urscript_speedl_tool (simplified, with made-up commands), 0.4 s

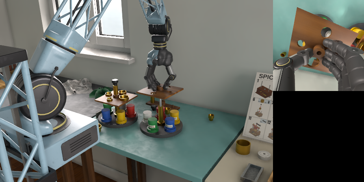R 86 488 1322, -1 100 1, -93 -2 36, 26, tips 0 -24 176, 30 19 178, 0 25 179, -30 21 178. Camera 713, -2 36 93, 100 5 0

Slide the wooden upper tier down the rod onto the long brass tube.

speedl(in_tool([0.000, 0.001, -0.016, 0.00, 0.00, 0.00]), a=5)
rq_move(237)
set_thumb([0.000, 0.009, -0.001])
set_index([0.000, -0.004, 0.000])
set_middle([0.000, -0.003, 0.001])
set_ring([0.000, -0.003, 0.002])
